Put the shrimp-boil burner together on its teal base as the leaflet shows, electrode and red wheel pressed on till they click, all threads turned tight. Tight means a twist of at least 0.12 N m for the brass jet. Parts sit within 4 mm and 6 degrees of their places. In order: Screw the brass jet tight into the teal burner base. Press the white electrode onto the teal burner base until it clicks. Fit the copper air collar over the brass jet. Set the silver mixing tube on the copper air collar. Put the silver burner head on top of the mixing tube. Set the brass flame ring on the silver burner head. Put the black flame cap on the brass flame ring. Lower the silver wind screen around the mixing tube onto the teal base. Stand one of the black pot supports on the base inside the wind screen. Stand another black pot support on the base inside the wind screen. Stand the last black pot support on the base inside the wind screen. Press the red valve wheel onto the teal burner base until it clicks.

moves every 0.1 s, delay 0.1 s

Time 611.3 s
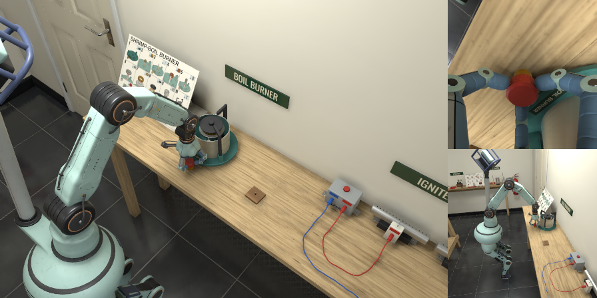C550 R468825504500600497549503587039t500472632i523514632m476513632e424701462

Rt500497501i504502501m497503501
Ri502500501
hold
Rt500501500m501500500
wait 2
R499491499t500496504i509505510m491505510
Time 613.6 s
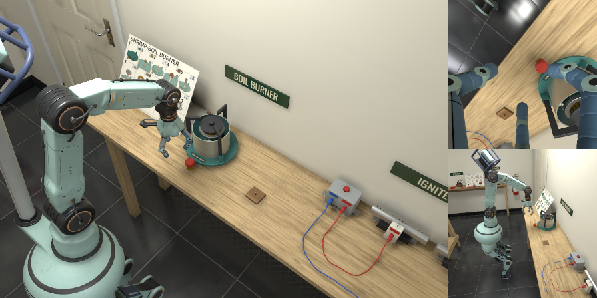C550 R457782490500600497549503587071t500456646i538522646m463522646e400682437

hold
hold
hold
hold
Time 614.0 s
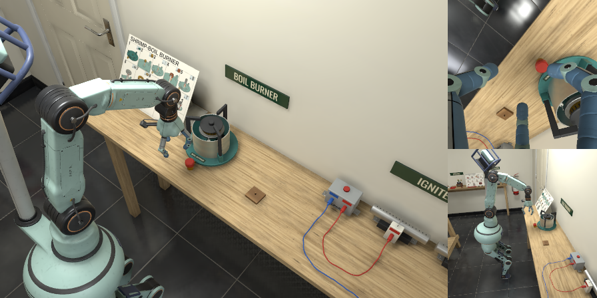C550 R457782490500600497549503587071t500456646i538522646m463522646e400682437

hold
hold
hold
hold
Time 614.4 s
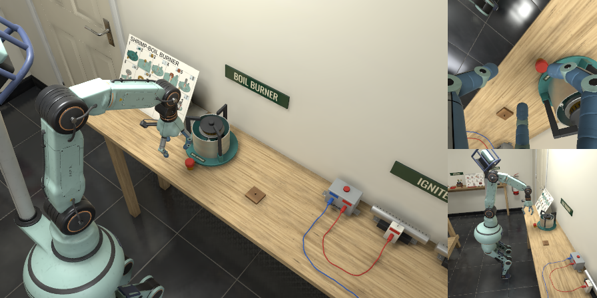C550 R457782490500600497549503587071t500456646i538522646m463522646e400682437

done
